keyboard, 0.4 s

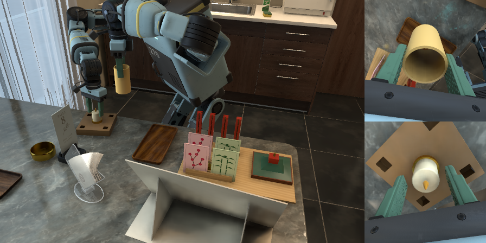R -374 697 1174, -3 100 -6, -87 0 49, 56. L -206 425 1007, -1 100 0, -6 0 100, 54. Base. Camera 783, 1 53 85, 100 -3 0

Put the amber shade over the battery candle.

R> a1 r20 L> a1 f1 w1 x10
